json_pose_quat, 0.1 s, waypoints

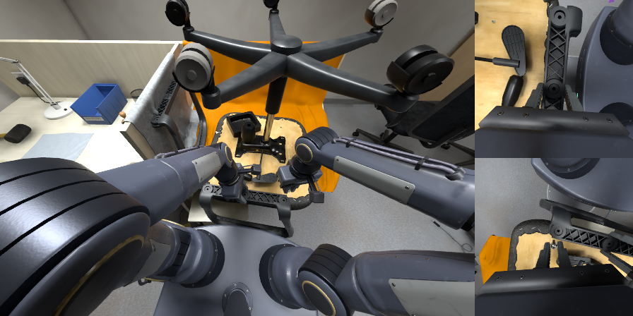R 289 -126 161, 0 0 -100, -33 94 0, 14. L 268 22 110, -1 -36 -93, -100 1 0, 42. Base. Head 9 54. Camera 43 10 649, 57 9 -81, 15 -99 0
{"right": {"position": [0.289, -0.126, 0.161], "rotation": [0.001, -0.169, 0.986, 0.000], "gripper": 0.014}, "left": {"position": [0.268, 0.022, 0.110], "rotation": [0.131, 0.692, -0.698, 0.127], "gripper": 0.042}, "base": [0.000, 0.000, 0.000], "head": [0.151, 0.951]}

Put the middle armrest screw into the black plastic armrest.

{"right": {"position": [0.288, -0.125, 0.161], "gripper": 0.000}, "left": {"position": [0.282, 0.019, 0.107], "rotation": [0.133, 0.689, -0.701, 0.127], "gripper": 0.032}, "head": [0.149, 0.951]}
